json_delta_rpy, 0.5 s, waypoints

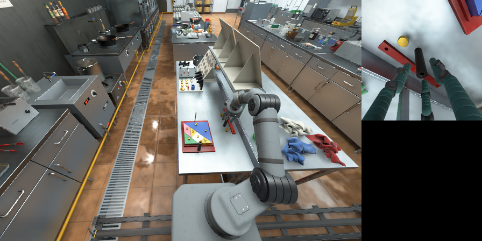R 668 -232 914, 31 -12 -94, 1 99 -12, 52. Base. Camera 19 166 1636, 66 -2 -75, -3 -100 0

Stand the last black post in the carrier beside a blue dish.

{"arm": {"position": {"x": -0.1, "y": -0.1, "z": 0.2}, "grip": 0.09}, "base": {"forward": 0.1, "left": 0.0, "turn_left": 0.0}}
